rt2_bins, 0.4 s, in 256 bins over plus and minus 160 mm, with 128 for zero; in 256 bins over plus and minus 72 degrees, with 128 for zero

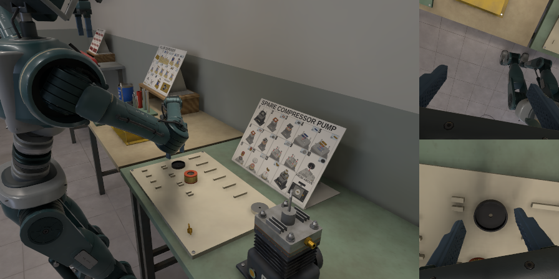R 463 13 58, -1 -1 -100, 97 25 -1, 68. L 283 396 512, 0 0 -100, 0 -100 0, 110. Base. Camera -95 -960 605, 55 73 -40, 80 -60 0

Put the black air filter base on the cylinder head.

0 129 123 121 128 128 128 97 128 128 128 128 128 128 0 128 128 128
